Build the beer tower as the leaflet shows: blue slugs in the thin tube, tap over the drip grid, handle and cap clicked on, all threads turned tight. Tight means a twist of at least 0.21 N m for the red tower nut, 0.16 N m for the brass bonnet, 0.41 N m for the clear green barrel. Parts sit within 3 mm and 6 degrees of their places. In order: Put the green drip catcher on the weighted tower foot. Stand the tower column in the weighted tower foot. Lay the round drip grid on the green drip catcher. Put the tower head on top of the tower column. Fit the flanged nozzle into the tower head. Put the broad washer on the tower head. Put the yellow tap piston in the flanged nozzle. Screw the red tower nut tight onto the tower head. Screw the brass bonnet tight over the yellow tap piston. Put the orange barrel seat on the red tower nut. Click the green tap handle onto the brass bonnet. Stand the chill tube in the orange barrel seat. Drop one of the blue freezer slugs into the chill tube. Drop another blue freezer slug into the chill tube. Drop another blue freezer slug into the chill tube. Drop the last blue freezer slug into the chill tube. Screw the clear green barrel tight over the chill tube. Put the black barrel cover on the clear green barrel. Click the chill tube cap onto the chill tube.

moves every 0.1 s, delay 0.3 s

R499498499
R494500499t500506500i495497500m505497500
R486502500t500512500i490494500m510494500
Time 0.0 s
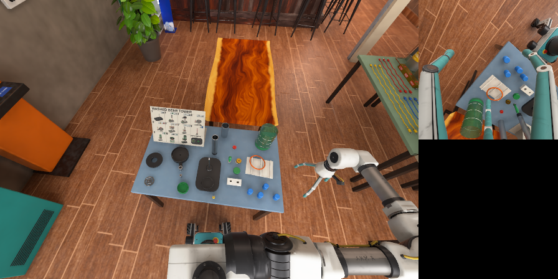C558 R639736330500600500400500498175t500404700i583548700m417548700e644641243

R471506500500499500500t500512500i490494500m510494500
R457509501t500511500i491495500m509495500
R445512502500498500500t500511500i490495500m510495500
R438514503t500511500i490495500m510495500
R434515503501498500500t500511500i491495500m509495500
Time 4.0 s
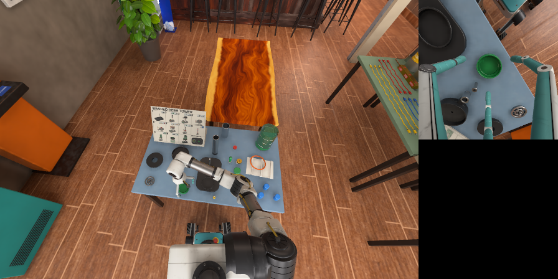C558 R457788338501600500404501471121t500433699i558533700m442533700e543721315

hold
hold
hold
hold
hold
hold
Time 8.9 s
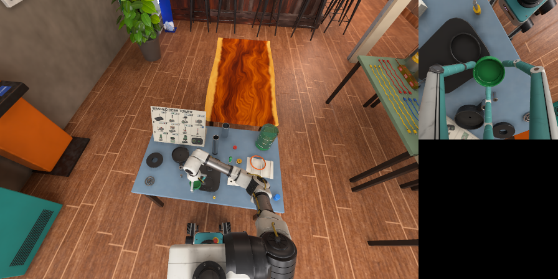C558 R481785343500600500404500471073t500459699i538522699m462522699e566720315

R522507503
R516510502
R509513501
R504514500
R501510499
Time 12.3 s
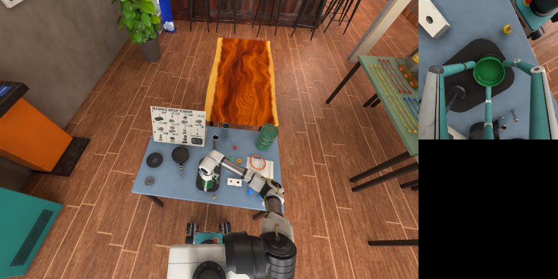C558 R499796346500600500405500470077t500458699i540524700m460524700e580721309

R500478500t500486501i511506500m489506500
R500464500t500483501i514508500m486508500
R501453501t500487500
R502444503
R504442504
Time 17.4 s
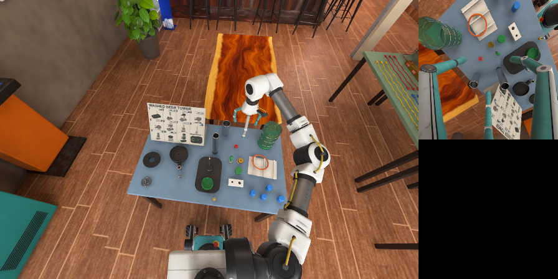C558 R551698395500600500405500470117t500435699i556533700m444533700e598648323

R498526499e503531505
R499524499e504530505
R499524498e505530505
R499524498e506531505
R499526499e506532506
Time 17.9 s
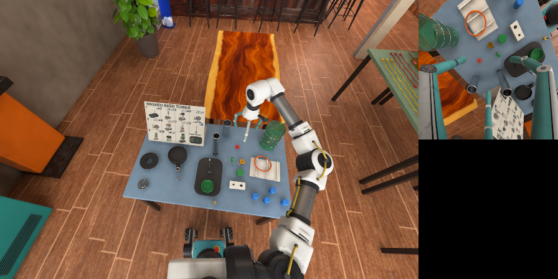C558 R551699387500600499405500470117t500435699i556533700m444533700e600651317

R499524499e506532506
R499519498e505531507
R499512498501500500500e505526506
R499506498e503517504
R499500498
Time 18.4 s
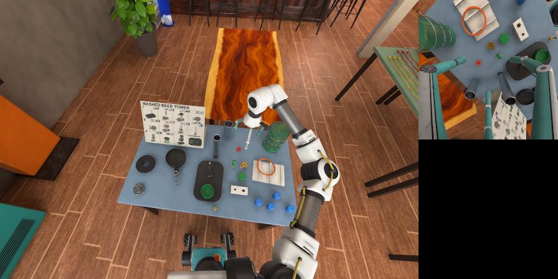C558 R551698376500600499405500470117t500435699i556533700m444533700e602652308

hold
hold
hold
hold
hold
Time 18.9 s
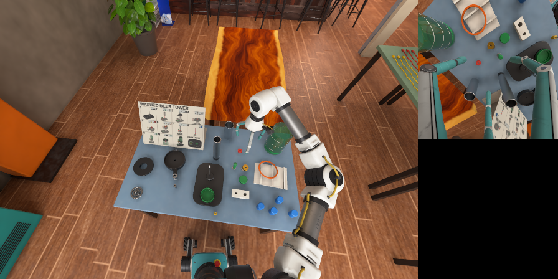C558 R552694368500600500405500470117t500435699i556533700m444533700e604651302

B503503500
B510511500
B520522500
B529532500
B536539500
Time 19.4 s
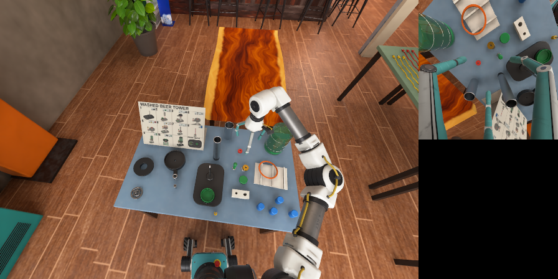C558 R551694369500600500405500470117t500435699i556533700m444533700e603652303

B541543500
B542543500
B539541500
B534536501
B528528501
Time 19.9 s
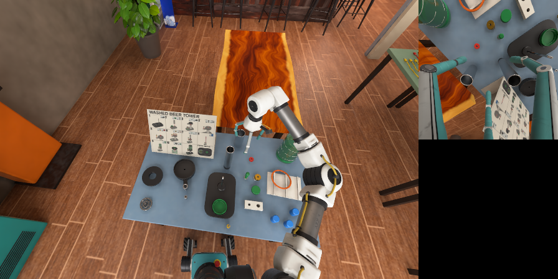C558 R549694368500600500405500470117t500435699i556533700m444533700e604651301

B519518500
B508508500
hold
hold
hold
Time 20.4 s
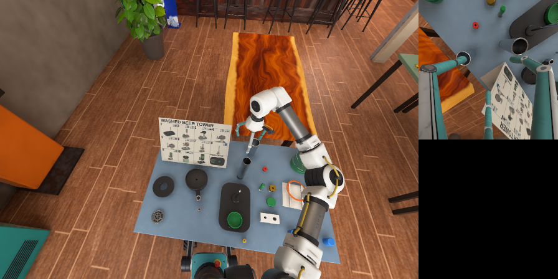C558 R554694368501600500405500470117t500435699i556533700m444533700e608652301

hold
hold
hold
hold
hold
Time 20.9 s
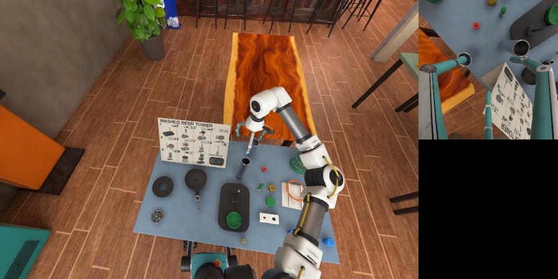C558 R552695368500600500405500470117t500435699i556533700m444533700e604652302

hold
R504502503e501497499
R509506509e503493497
R516513515e504491497
R520521519e503496498
R524530524
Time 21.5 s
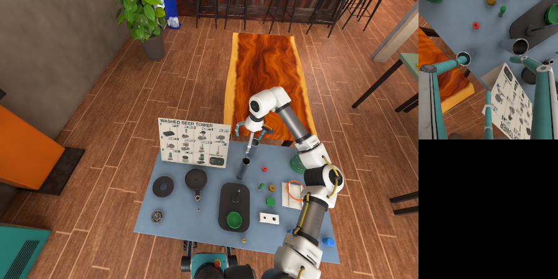C558 R552695368500600500405500470117t500435699i556533700m444533700e604651302

R527537526
R527540526
R525538524
R520529519
R514520513
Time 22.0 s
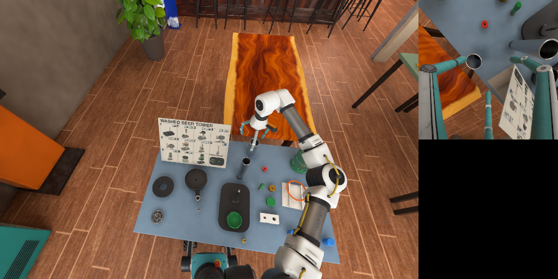C558 R561705378500600499405500470117t500435699i556533700m444533700e605650302

R507510507
R502504502
hold
hold
hold
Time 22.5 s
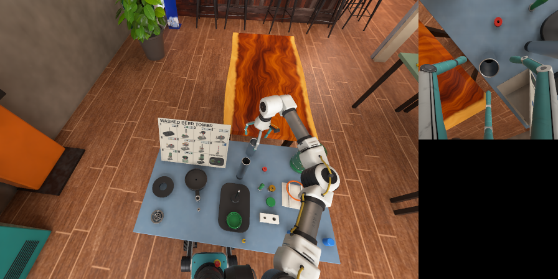C558 R570718386500600499405499470117t500435699i556533700m444533700e602655303

hold
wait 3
R499505497t500506500i496497500m504497500
R498513495t500512500i491495500m509495500
R498525494t500512500i491494500m510494500
R498532495t500512500i490494500m510494500
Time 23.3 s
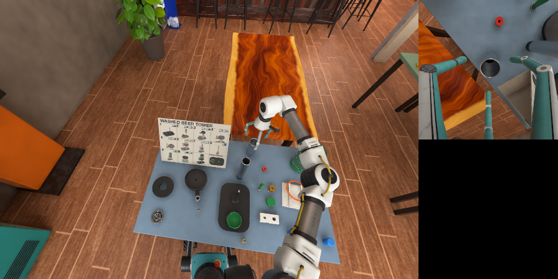C558 R570718386500600500405500470117t500435699i556533700m444533700e602655303

R498535496t500512500i490494500m510494500
R499531498t500512500i490494500m510494500
R499523498t500512500i490494500m510494500
R499515499t500512500i489494500m510494500
R499507499t500512500i489494500m511494500
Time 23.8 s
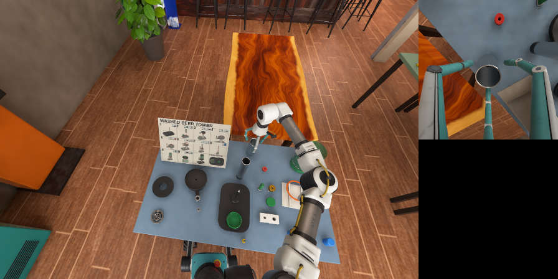C558 R569731385500600500405500470080t500455699i541524700m459524700e604661302

R499502499t500505500i490495500m510494500
Rt500498500i499499500m500500499
Rt500507498i492495497m508495497
Rt500515496i484491495m516491495
Rt500520495i478488493m523487494
Rt500518496
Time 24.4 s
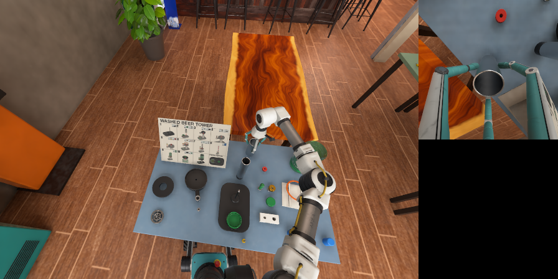C558 R569736385500600500405500470055t500467700i529517700m470517700e604664302

Ri479487494
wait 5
R499491499
R499483498
R499473495
R499468491
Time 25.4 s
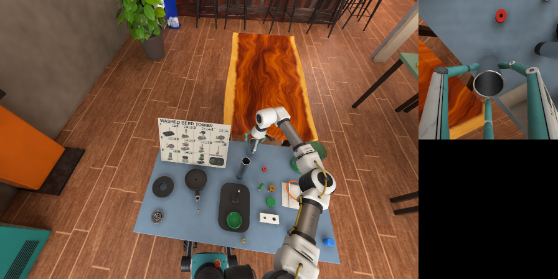C558 R569736385500600500405500470052t500469699i528516699m471517699e604664302

R499463486500499500500
R499460481
R499455476500498500500
R499453472500498500500
R499448468500498500500
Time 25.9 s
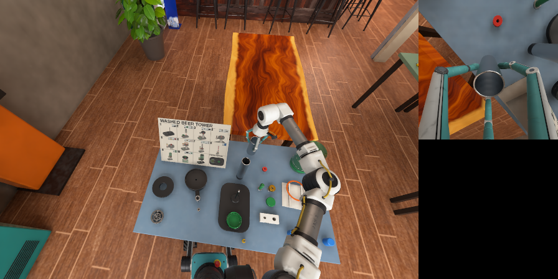C558 R569726382500600500405500470052t500469699i528517699m471517699e606660300

R499445464499498500500
R498442462499497500500e515477485
R497441462499497500500e513469485
R496441463500496500500e513459481
R495442463e510456481
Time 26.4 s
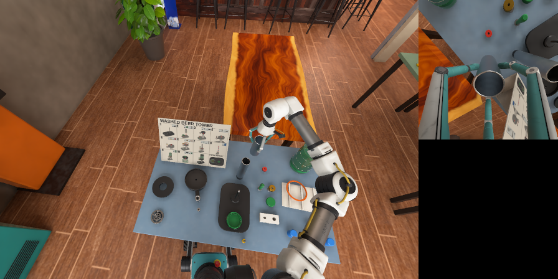C558 R569708372500600501405500468052t500469699i528517699m471517699e614652294

R494445466499497500500e507456481
R494450468499497500500
R494460473e504469483
R494470475499498500500e504474484
R492481475e505479484
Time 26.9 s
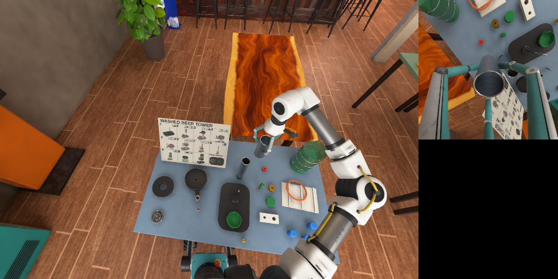C558 R568683356500600501407500463052t500469699i528517699m471517699e619635287

R488489473500498500500e506489487
R481495465500498500500
R474497458500498500500
R471498454499498500500
R472500457499498500500
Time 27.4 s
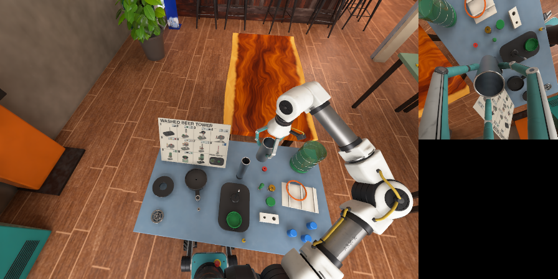C558 R565669343500600500408500460052t500469699i528517699m471517699e621624280

R472506463499498501500
R471512467500498501500
R466518465499498500500
R462521463499498500500e494498506
R464522466
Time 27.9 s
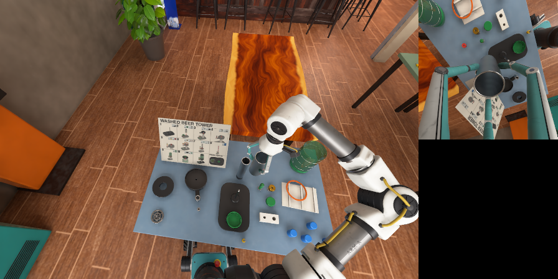C558 R555669327500600501410501457052t500469699i528517699m471517699e623624277

R471521472500499501500
R483526483500499501500i479486493
R491535491
R496548496
R498557498
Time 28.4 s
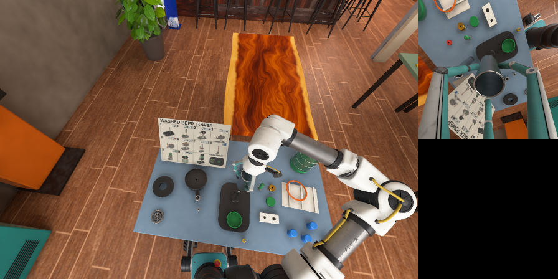C558 R540679311500600500411501455052t500469699i528517699m471517699e621623280

R499563498
R500564499
R500560499
R499554499
R499541498
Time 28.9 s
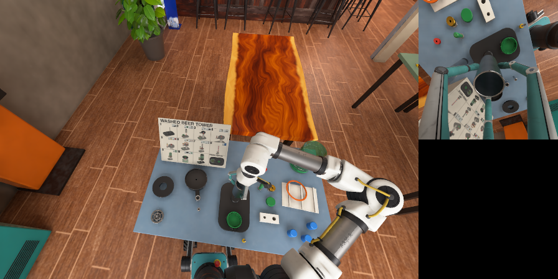C558 R538701309500600500411500454052t500469699i529516699m471517699e622632283

R499529498
R499515499
hold
hold
hold
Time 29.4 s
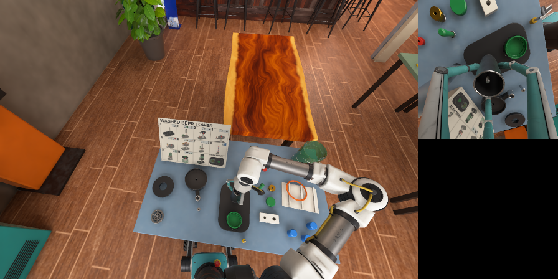C558 R538723309500600500411500454052t500469699i529516699m471517699e622642285

hold
hold
Ri478487493m521486494
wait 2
R499499499
R500500499
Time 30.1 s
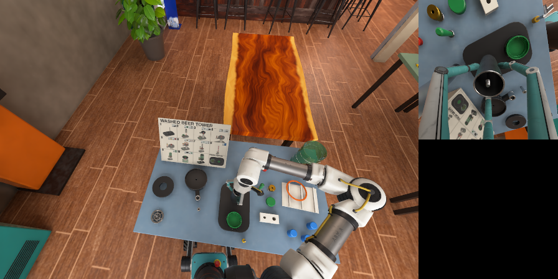C558 R538725309500600500411500454052t500469699i528516699m471517699e622643285

R501502500
R500503500
R500504499
R499504499
R499504499
R499504499
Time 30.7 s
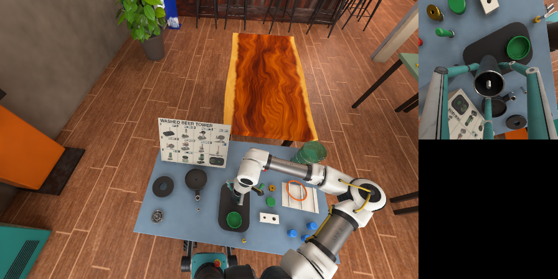C558 R538726309500600500411500454052t500469699i528516699m471516699e623643285

R499504499
R499505499
R499505499
R499504499
R499504499
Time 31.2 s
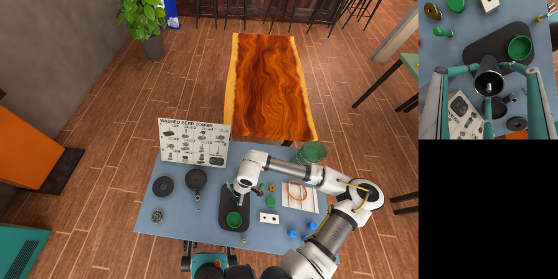C558 R538729309500600500411500454052t500469699i528516699m471516699e623644285

R499504499
R499503499
R499501499
hold
hold
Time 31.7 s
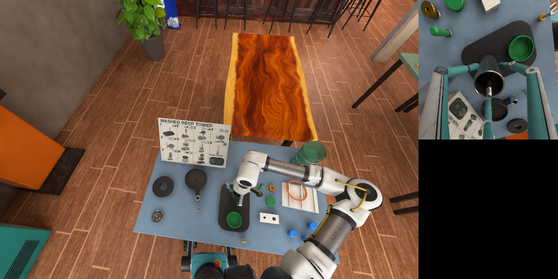C558 R538731309500600500411500454052t500469699i528516699m471516699e622646286

Rt500512498i484490496m516490496
Rt500504499i494496499m506497499
R499497499t500499500i501500500m499500500
R499495499t500499500i501501500m499501500
R499493499t500499500i501501500m499501500
R499490499t500498500i502501500m498501500
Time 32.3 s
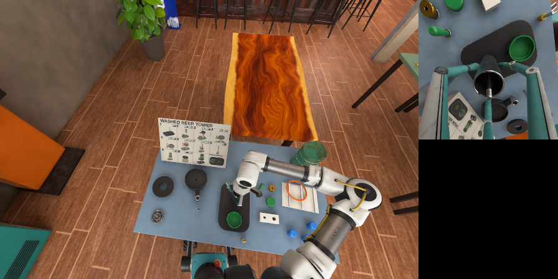C558 R538732309500600500411500454053t500469699i529516699m471517699e622646286

R499484499t500494500i504503500m496503500
R499476499t500490500i506504500m494504500e502488495
R500463499t500493500i505503500m496503500
R499451499m498501500
R499443499
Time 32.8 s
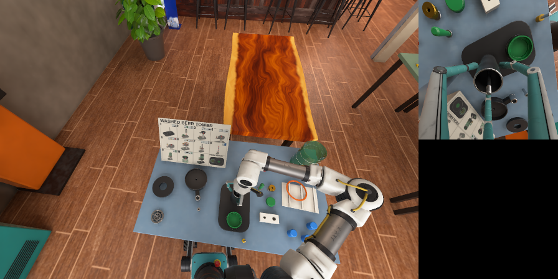C558 R538729309500600500411500454060t500465699i532518700m468519699e623645285

R498442499
R496451498
R492464497
R481479496e488486510
R471489494e481487517
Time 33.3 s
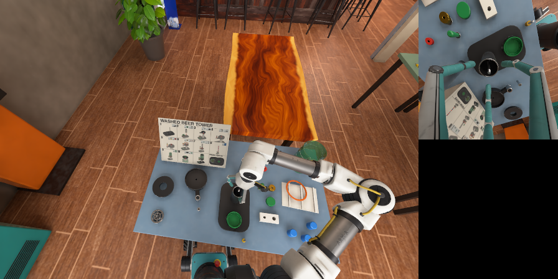C558 R538709310499600500411500454072t500458699i536521700m464521699e623637283

R464497492e476488521
R463502491
R461506490
R458510489
R451515489500499500500
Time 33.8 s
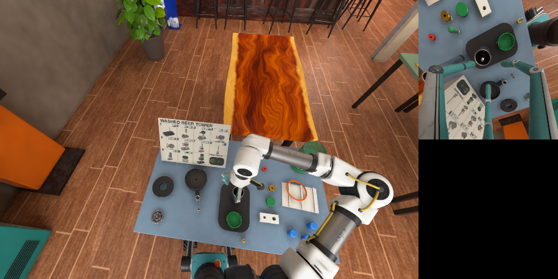C558 R530699308500600500411500454072t500458699i536521700m464521699e616629288

R445520488
R441524486
R439525486e443502529
R439526485
R439526486
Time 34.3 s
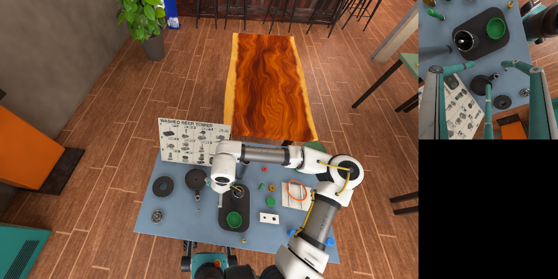C558 R510705303501600500411500454072t500458699i536521700m464521699e598627301

R439527485500499501500
R439526486
R439526485
R439526485
R439526486
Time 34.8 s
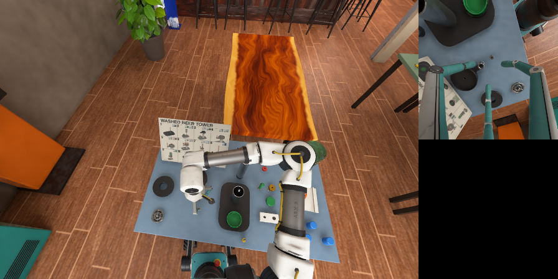C558 R484717298501600500412501453072t500458699i536521700m464521699e569630314

R439526486
R440526486
R441526486501499501500
R445524487
R450523488
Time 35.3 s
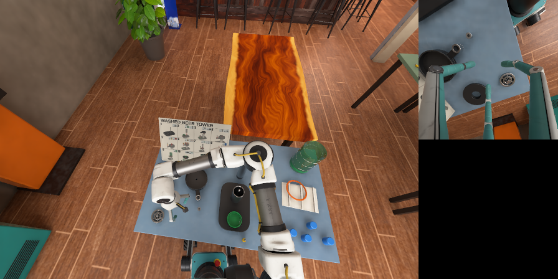C558 R458729292501600500412500453072t500458699i536521700m464521699e540637317

R460521490
R470520492
R481518495
R488515497
R494510498
